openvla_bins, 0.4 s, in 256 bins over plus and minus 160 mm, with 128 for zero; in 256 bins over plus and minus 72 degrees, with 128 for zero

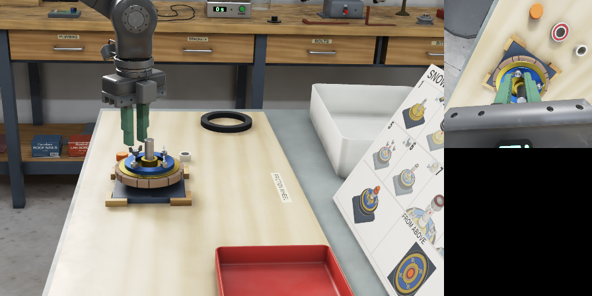R -161 -20 1104, -4 93 37, 70 -24 67, 20. Base. Camera 500, 4 -93 -37

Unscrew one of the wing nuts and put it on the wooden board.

128 128 128 125 202 157 47 128 128 128
